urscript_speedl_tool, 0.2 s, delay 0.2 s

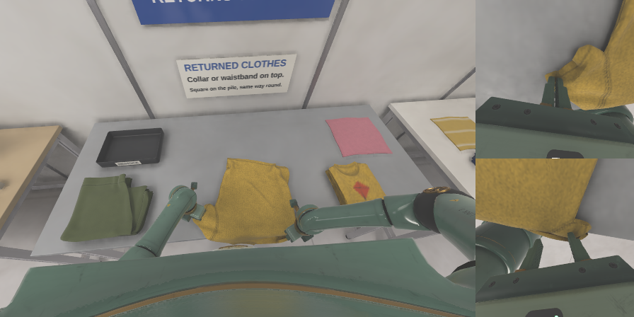R 232 782 156, 0 100 0, 87 0 49, 50. L -187 788 229, 0 100 0, 93 0 -36, 4. Base. Head -4 56. Camera 802, 0 83 56, 100 0 0

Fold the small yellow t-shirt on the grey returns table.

speedl(in_tool([-0.034, 0.014, -0.006, 0.00, 0.00, 0.00]), a=5) # right
rq_move(140) # right
speedl(in_tool([0.000, 0.000, 0.004, 0.00, 0.00, 0.00]), a=5) # left
rq_move(240) # left
set_base([0.000, 0.000, 0.00])
set_head([0.00, 0.00])
